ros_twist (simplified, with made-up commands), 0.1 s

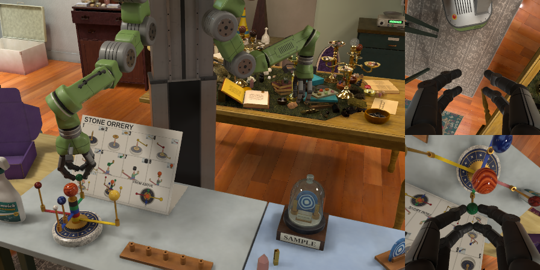R 399 -400 174, -19 1 -98, -4 -100 -1, 18, tips 18 -17 146, 18 17 146, -18 7 143, -18 -6 143. L 23 479 195, 0 0 -100, -98 18 0, 40, tips 18 28 147, 18 -28 147, -18 -28 147, -18 28 146. Base. Camera 1504 -248 847, -87 18 -46, 20 98 0

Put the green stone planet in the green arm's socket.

right_twist: {linear: {x: -0.003, y: 0.000, z: -0.006}, angular: {x: 0.00, y: 0.00, z: 0.00}}
right_gripper: {position: 0.003}
right_thumb: {thumb_x: 0.000, thumb_y: 0.000, thumb_z: 0.000}
right_index: {index_x: 0.000, index_y: 0.000, index_z: 0.000}
right_middle: {middle_x: 0.000, middle_y: 0.000, middle_z: 0.000}
right_ring: {ring_x: 0.000, ring_y: 0.000, ring_z: 0.000}
left_twist: {linear: {x: 0.000, y: 0.000, z: 0.000}, angular: {x: 0.00, y: 0.00, z: 0.00}}
left_gripper: {position: 0.040}
left_thumb: {thumb_x: 0.000, thumb_y: 0.000, thumb_z: 0.000}
left_index: {index_x: 0.000, index_y: 0.000, index_z: 0.000}
left_middle: {middle_x: 0.000, middle_y: 0.000, middle_z: 0.000}
left_ring: {ring_x: 0.000, ring_y: 0.000, ring_z: 0.000}
cmd_vel: {linear: {x: 0.000, y: 0.000}, angular: {z: 0.00}}
